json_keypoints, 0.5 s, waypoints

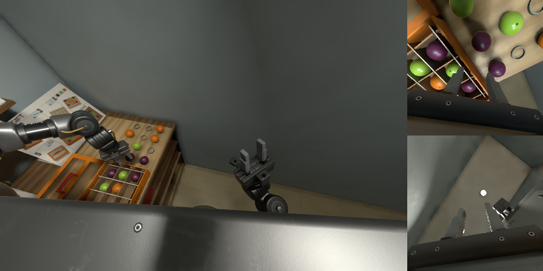R 285 -109 482, 18 30 94, -56 82 -15, 40. L 393 433 118, 0 0 -100, 57 -82 0, 46. Base. Camera 121 4 781, 56 3 -83, 5 -100 0
{"right": {"points": [264.2, -144.5, 369.3, 302.3, -133.6, 486.5, 268.7, -84.4, 477.4]}, "left": {"points": [393.2, 433.0, 237.8, 411.6, 405.6, 117.8, 374.0, 459.6, 117.8]}, "base": [0.0, 0.0, 0.000]}

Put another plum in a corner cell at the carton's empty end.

{"right": {"points": [264.6, -144.2, 368.9, 302.7, -133.3, 486.1, 269.0, -84.2, 477.0]}, "left": {"points": [442.3, 463.2, 223.8, 460.0, 436.2, 103.6, 422.5, 490.2, 104.0]}, "base": [-0.1, 0.0, 0.001]}
